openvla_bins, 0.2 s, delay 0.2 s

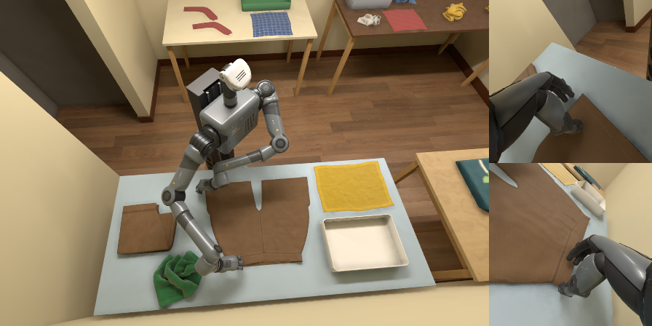R -66 506 1190, 1 46 89, 100 -8 3, 50, tips 17 13 124, 27 80 125, 6 80 125, -16 80 121. L -219 152 1389, 0 47 88, 99 12 -6, 51, tips 17 -13 124, 27 -80 125, 6 -81 125, -16 -81 121. Base. Camera 1329, 0 -47 -88

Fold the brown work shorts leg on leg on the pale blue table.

128 128 129 128 128 128 133 128 128 128 128 128 128 128 128 128 128 128 128 128 128 128 128 128 128 135 128 128 128 128 128 128 128 128 128 128 128 128 128 128 128
